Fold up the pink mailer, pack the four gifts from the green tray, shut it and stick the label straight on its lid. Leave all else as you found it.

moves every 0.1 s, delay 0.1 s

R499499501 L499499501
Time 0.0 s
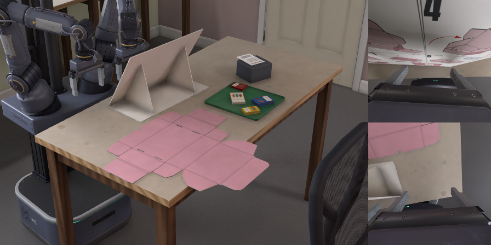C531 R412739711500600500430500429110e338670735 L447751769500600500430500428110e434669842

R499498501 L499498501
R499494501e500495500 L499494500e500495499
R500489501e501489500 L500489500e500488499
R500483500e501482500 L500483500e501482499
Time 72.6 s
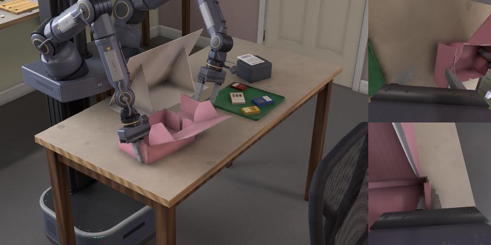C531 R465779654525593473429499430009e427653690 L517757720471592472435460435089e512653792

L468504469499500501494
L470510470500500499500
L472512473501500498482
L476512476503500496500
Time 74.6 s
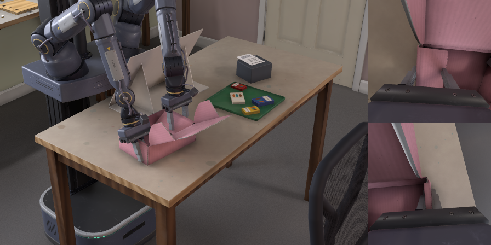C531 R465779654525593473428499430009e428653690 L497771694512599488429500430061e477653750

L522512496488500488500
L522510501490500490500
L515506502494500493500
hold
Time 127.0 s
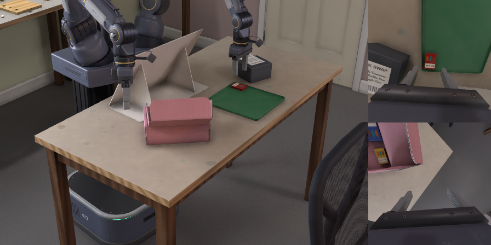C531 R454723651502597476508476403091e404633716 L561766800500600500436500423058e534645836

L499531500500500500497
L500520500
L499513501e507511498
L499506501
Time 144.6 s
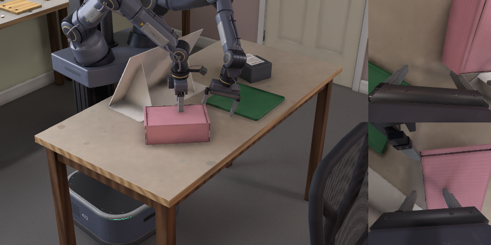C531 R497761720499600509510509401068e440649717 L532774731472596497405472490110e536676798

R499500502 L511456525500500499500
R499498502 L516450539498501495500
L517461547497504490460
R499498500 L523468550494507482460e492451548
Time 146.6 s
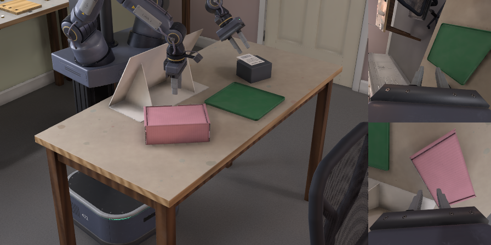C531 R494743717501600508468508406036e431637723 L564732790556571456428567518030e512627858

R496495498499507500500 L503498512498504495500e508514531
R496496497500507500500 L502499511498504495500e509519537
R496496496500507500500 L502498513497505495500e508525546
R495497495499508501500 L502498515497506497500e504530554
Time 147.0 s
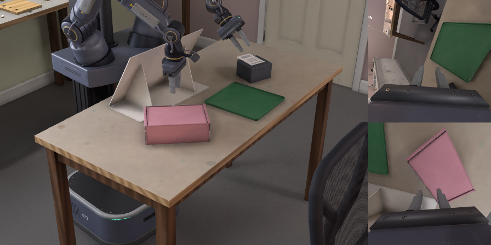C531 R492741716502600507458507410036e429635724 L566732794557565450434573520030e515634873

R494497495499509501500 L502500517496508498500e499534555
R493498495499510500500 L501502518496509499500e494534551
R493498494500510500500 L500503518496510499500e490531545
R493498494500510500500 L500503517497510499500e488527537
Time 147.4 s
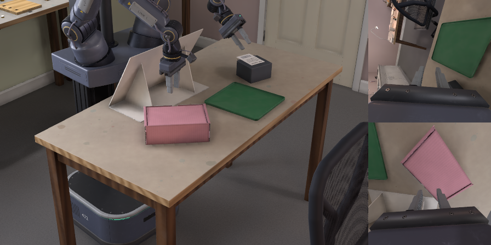C531 R490740714502600505446506416036e428634724 L567732801552561441439575524030e513647893

R492498494499510501500 L500504518497510499500e487525532
R489497491499516501500 L500509527495516499500
R484497485498525501500 L500516541492525499500
R480498481498530501500 L500522552490530499500
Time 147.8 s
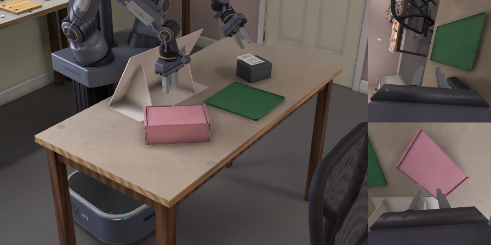C531 R487740710502600504430504428036e426632726 L567735811540557428445578531030e507659908

R479498480498532501500 L500522555489532498500
R480498480498531501500 L499521553489532498500
R480498480498532502500 L499521554489533499500e538523486
R479499481499526502500 L501521554491529499500e543526481
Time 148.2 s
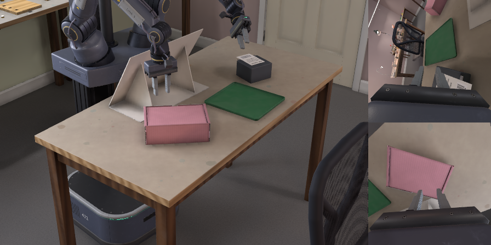C531 R479739702501600501406501466036e424630728 L568745834504543410463584539030e513670909

R479500481499518501500 L505520554493523499500e541531480
R482499484499510500500 L507518549496515500500e530530484
R488499490 L508516542e522525487
R494499495500501500500 L507511528500502500500e515516490
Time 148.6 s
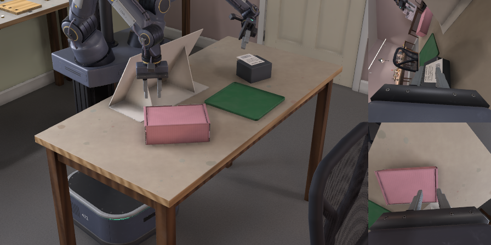C531 R471739695500600499401500490036e421629727 L572754858478535409475588540030e526682903

L504505514e511508492
L501501505
hold
hold
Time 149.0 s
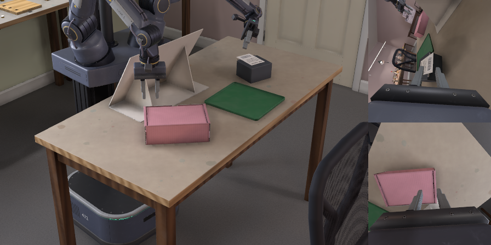C531 R471739694500600500401500490036e421629727 L573756862478535409475588540030e528684901

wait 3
R498500500 L499499499
R498501499
hold
hold
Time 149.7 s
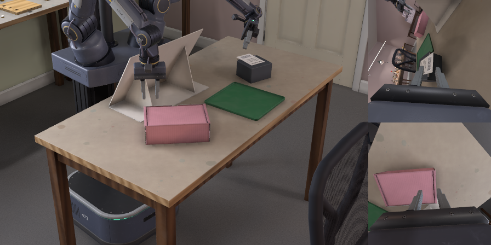C531 R471739694500600500401499490036e421629727 L573756861478535409475588540030e528684901

R499499500
hold
L496506493497500498500e503503497
L493516483493499495500e505509496
L492518476491499494500e509510492
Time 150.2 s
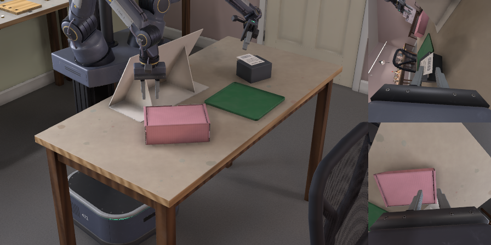C531 R471739694500600500401500490036e421629727 L572759858480532407477591536030e529685900

L494511476493499495500e510506491
L495505477496500497500e509500490
L495501479498500499470e509494488
L497498486e507493490
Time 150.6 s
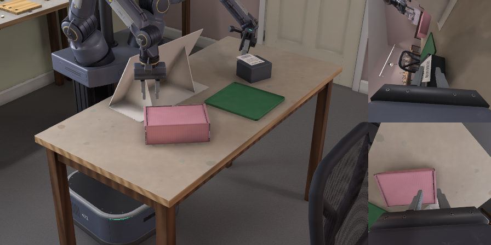C531 R471739694500600500401500490036e421629727 L570762849481526405481594529030e533686896

L498496494
L498497500
hold
hold
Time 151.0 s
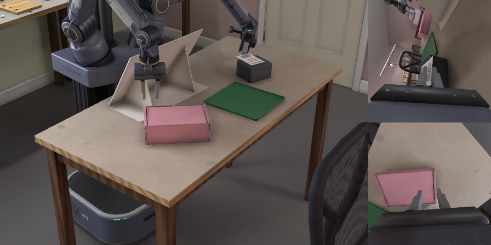C531 R471739694500600500401500490036e421629727 L570761847481525405482594528001e534684895

hold
hold
hold
L498501500
L498499501
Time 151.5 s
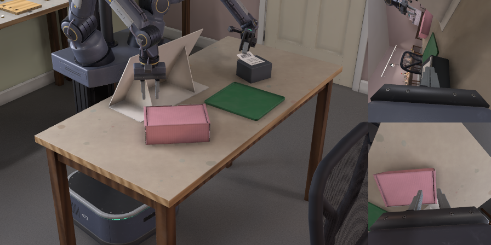C531 R471739694500600500401500490036e421629727 L570761847481525405482594528000e534684895

L498495502
L497491503
L495485506
L493480508
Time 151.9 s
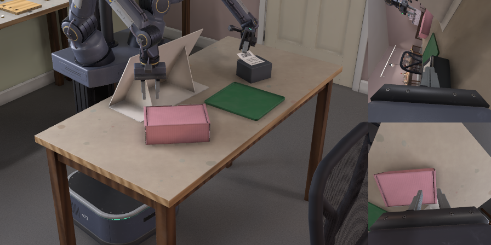C531 R471739694500600500401500490036e421629727 L570758848481526405481594529000e533681895

L492474510
L490470508
L484474490500502500500
L478479468500504500500
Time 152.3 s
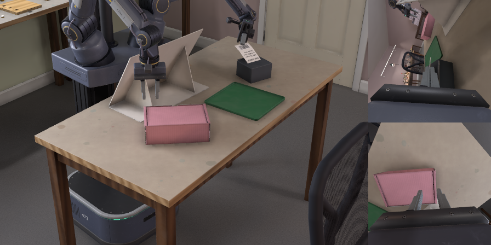C531 R471739694500600500401500490036e421629727 L566748851482526405481594529000e529670895

L475484455500505500500e496473489
L475485454501505500500e496476489
L475486455501504500500
L477486452501504500500
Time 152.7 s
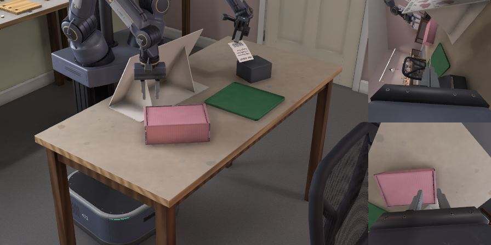C531 R471739694500600500401499490036e421629727 L556742833475527407483593531000e528659890

L478489452500505500500
L478491451500505500500
L477493450501504500500
L478495451501504500500e506496486
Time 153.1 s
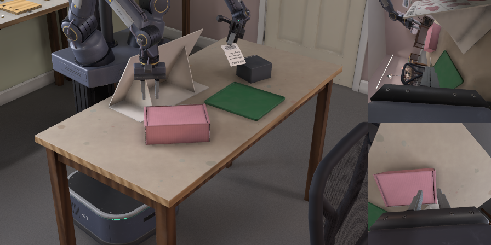C531 R471739694500600500401499490036e421629727 L547738813469527409485593533000e529654883

L478496451501504500500
L478497450500504500500
L477496451500505500500
L477497451500505500500
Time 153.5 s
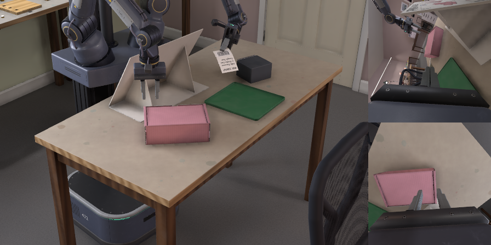C531 R471739694500600500401500490036e421629727 L538736792464528411487593534000e533654876

L476498452501504500500
L475499452501504500500e514508481
L474499455501504500500
L474499455501504500500
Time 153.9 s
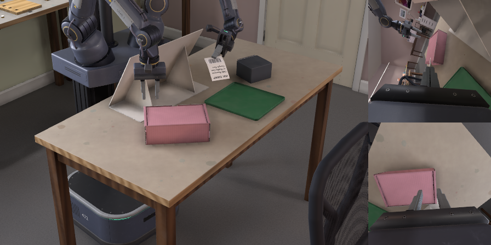C531 R471739694500600500401500490036e421629727 L528736772458529414489593536000e539657867

L474500454500504500500
L474500453500504500500
L474500453501504500500
L474499454501504500500e511514465
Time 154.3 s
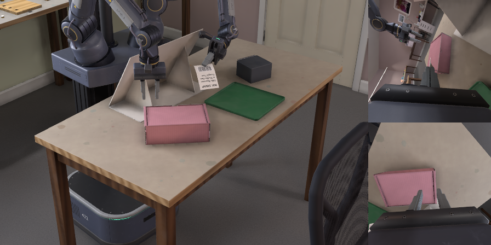C531 R471739694500600500401500490036e421629727 L517736753452529417491592537000e544662853

L473500456501504500500e510516465
L471502456500504500500
L472502458500504500500
L471503458500504500500
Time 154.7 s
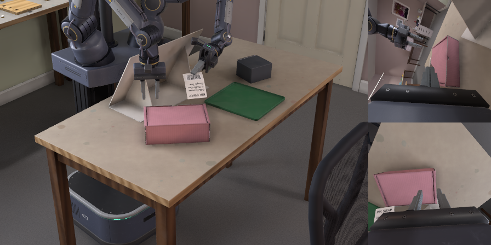C531 R471739694500600500401500490036e421629727 L506737734447530420493592539000e547669837

L470503458501504500500
L469504458501504500500
L471503464501504500500
L476503472500503500500e494512469
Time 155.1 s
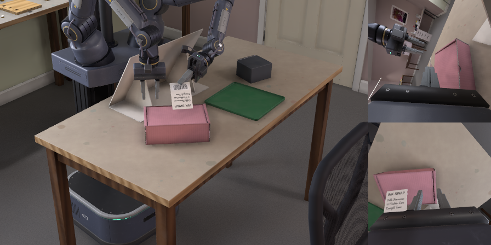C531 R470739694500600500401500490036e421629727 L494739717442530424495591540000e545673819

L484502482
L493501492
L498499498
hold
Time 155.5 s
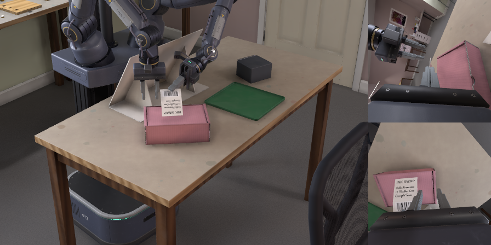C531 R470739694500600500401500490036e421629727 L488740710441530425496591540000e544676814

hold
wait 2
L500499502
hold
hold
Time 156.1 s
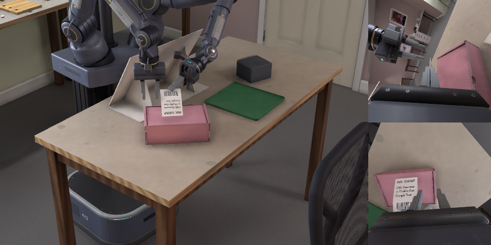C531 R470739694500600500401500490036e421629727 L488740710441530425496591540000e544676814

hold
R503502500 L498508503500501500500
R507504499 L497516504500502500500
R509506498 L498518504
R509505497 L499513502
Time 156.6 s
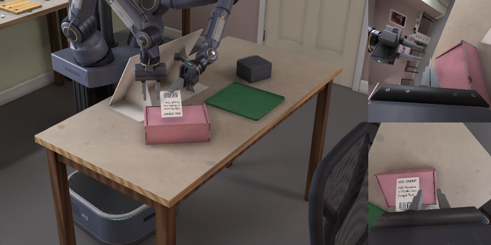C531 R472740693500600500401500490036e423631726 L488744711439530426496591540000e545680813

R508505498500501500500 L499511502
R509505498 L499511503
R509505498 L499512504
R509506498 L499512505
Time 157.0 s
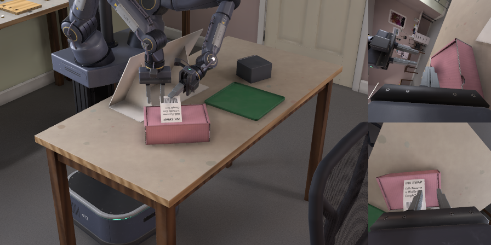C531 R476743692499600500400499490036e427633725 L488749712439530426496591540000e546684813

R512510500 L499511506
R515515502 L499511506
R517517504500500499500 L499510506
R517518504 L499509505
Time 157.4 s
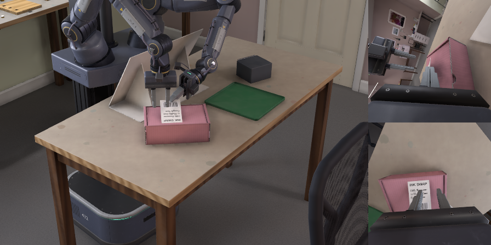C531 R483749692500600500400500491036e433638723 L487754714439530426496591541000e547688814

R517518503 L499508504
R516518503 L499507503
R511519502 L499504502
R504519501
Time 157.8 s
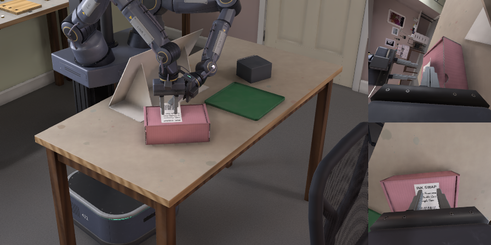C531 R489756693500600500400500491036e440644722 L487757715439530426496591540000e547691814

R499516501
R498511501
hold
R499503500
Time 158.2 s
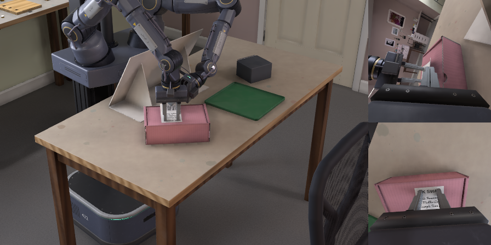C531 R489761693500600500400500491036e442646721 L487757715439530426496591540000e547691814

hold
hold
L499499501500500500514
hold
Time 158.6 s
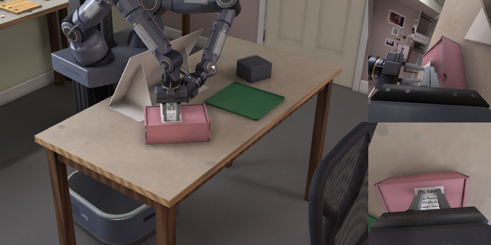C531 R489761693500600500400500491036e442646721 L487757715439530426496591540000e547691814

hold
hold
L500499502
L502498506502504502500
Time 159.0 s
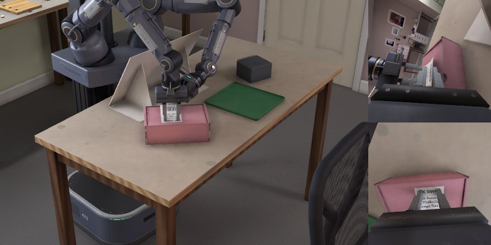C531 R489761693500600500400500491036e442646721 L487757716439530426496591540014e547691815

L506496510504509504500
R499501501 L511493512504513506500e491477485
L518491514504514508500e493485489
R499499501 L529488513503514508500
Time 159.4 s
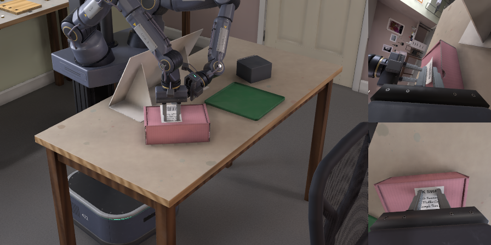C531 R489761693500600500400500491036e442646721 L492755720426528438496589546014e544682810

R499497502 L538484510502513507500
R498494508 L543477506501509504500
R497492514 L543470504501504502540
R497496518 L543466504500501500540
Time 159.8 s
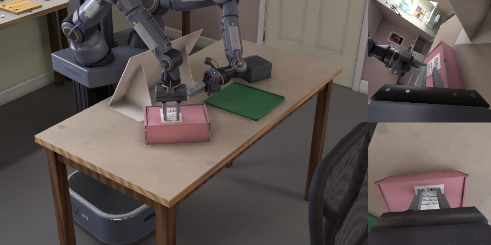C531 R489760696500600500400500491036e441644722 L509746722418525449496587549014e543679809

R497503518 L542467503499500500540
R498507512 L539470502499499500540
R499507504 L532475502500500500540
L521483502500500500528
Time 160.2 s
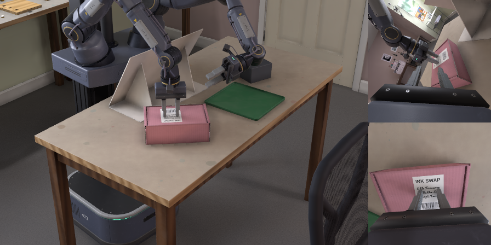C531 R489762701500600500400500491036e442644724 L526734723418525449496587548057e543675810

R499501500 L510491501
R499499500 L502497500
R499497501
R498494507
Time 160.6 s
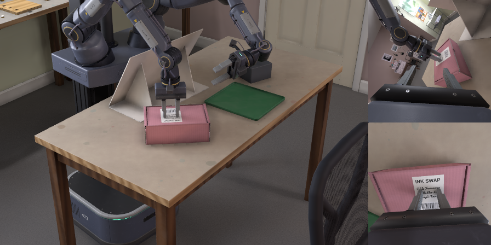C531 R489761701500600500400500491036e442643724 L529732723418524449496587548070e543675810

R497492514 L499499501
R497496517
R498503516
R499508510
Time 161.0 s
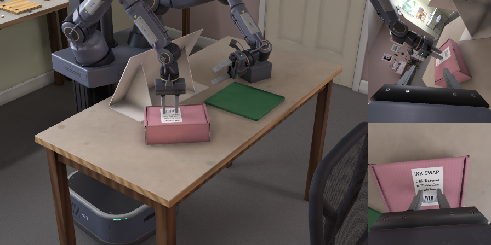C531 R488760706500600500400500490036e442641727 L529732723418524449496588548070e543675810

R498508505
hold
R499500500
R499499500
R499497501
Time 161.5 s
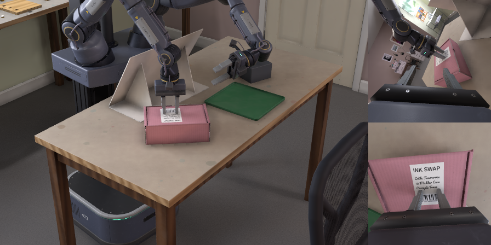C531 R488762708500600500400500490036e443641727 L529732723418524449496587548070e543675810

R498494507
R498492513
R498496517
R497503516
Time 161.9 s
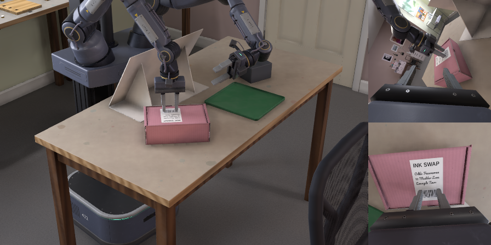C531 R488760712500600500400500491036e442639730 L529732723418524449496588548070e543675810

R498507510
R499508504
R499505500
hold
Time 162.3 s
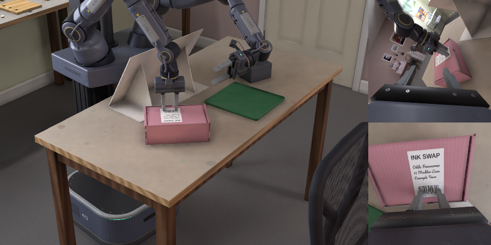C531 R487762714500600500400500490036e444640731 L529732723418524449496588548070e543675810

hold
hold
hold
L498499499
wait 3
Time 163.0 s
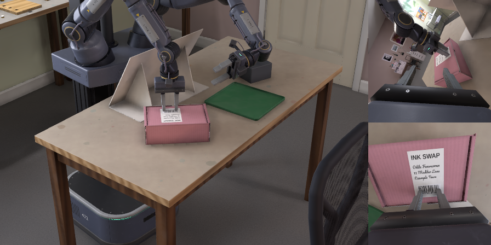C531 R487762714500600500400500490036e444640731 L528732723418524449496588548070e542675810

hold
R499501500
R499500500
hold
R499499500
R499498500
R499496501
R498492501
R498476501e487489501
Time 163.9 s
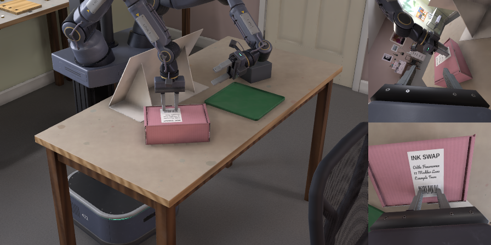C531 R487761714500600500400500491036e443639731 L528732723418524449496587548070e542675810

R496460500500500500534 Le502504501
R488452499
R479455498
R469462497
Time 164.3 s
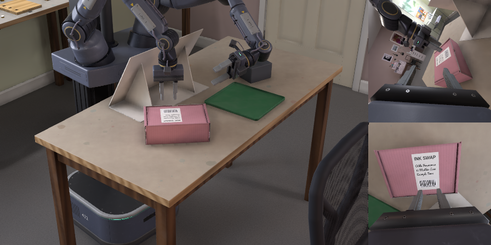C531 R484745714500600500400500490039e431629734 L528732723418524449496588548070e543676811

R461469496
R459476496
R465483496
R477490497
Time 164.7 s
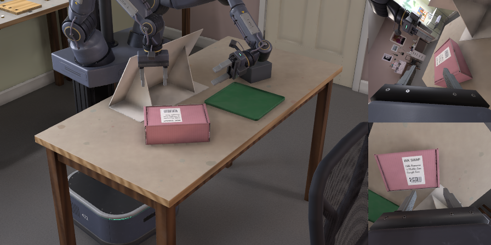C531 R469733712501600500400501491070e414622737 L528732723418524449496588548070e543676811

R487495499
hold
hold
hold
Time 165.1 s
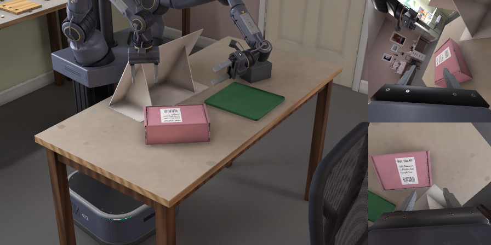C531 R465732712500600500400500490070e411621737 L528732723418524449496587548070e543676811

hold
hold
R500499501
hold
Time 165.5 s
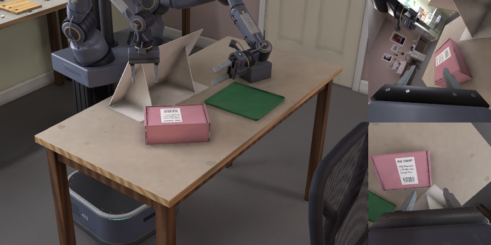C531 R465732712500600500400500491070e411621738 L528732723418524449496587548070e543676811

hold
hold
hold
hold
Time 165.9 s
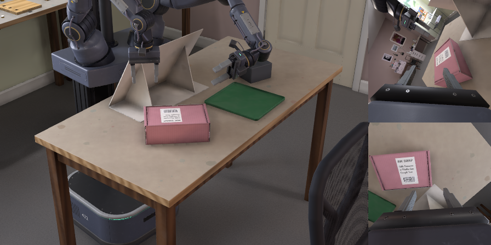C531 R465731712500600500400500491070e411621738 L528732723418524449496587548070e543676811

done
